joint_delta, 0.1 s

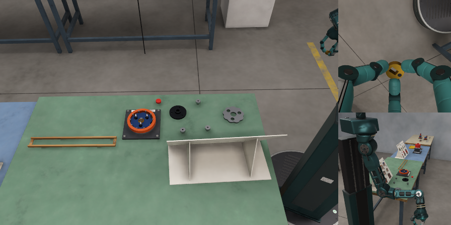R joints -31 11 89 -37 -84 -114, 451 144 913, 0 0 -100, -80 60 0, 23, tips 0 -19 153, 17 10 152, -18 10 152. Torso joints 825. Base. Camera -969 376 1859, 56 30 -77, 43 -90 -4

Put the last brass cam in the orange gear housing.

R500502496500501500485t500508496i492496497m510493495 B522500525
